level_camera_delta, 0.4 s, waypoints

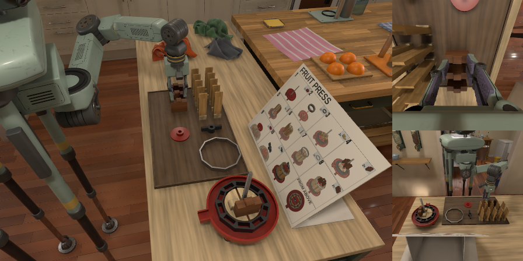R -69 606 804, 0 100 0, -98 0 -18, 38. Base. Camera 702, 0 71 70, 100 0 0

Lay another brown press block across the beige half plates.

R501522501500501500500 B500500500
